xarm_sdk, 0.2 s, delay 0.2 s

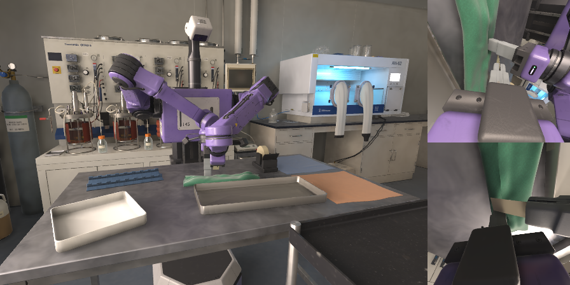R 331 -14 25, 15 -4 -99, 96 -24 15, 0. L 380 6 83, -76 20 -62, -60 15 79, 2. Base. Camera 1182 -243 330, -94 28 -20, 29 96 0
right.set_servo_cartesian([330.8, -13.9, 24.8, 171.3, 0.1, 75.7])
right.set_gripper_position(0)
left.set_servo_cartesian([380.2, 6.1, 83.1, 128.2, 0.1, -104.5])
left.set_gripper_position(14)
base.move(0.0, 0.0, 0.0)

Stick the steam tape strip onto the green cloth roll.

right.set_servo_cartesian([331.2, -13.9, 23.3, 171.4, 0.2, 75.7])
left.set_servo_cartesian([379.5, 6.2, 79.4, 127.2, 0.1, -104.5])
left.set_gripper_position(3)
